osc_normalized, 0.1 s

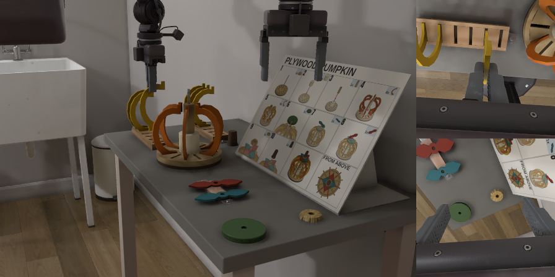R 515 -318 1022, -1 0 -100, 93 -38 -1, 95. L 397 177 930, 0 0 -100, -1 -100 0, 5. Base. Camera -16 -1044 1146, 42 87 -28, 90 -44 0

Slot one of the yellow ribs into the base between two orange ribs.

[0.000, 0.000, 0.000, 0.000, 0.000, 0.000, -0.72, 0.002, -0.016, 0.162, -0.001, -0.003, 0.035, 1.00, 0.000, 0.000, 0.000]
